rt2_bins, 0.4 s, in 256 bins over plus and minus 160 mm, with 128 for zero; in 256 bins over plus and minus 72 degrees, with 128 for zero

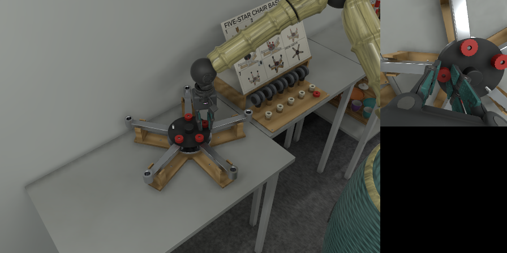R 717 -147 111, 0 0 -100, 75 67 0, 25. Camera 192 629 1033, 43 -56 -71, -82 -57 -4

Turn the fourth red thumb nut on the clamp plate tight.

0 128 128 128 128 128 44 220
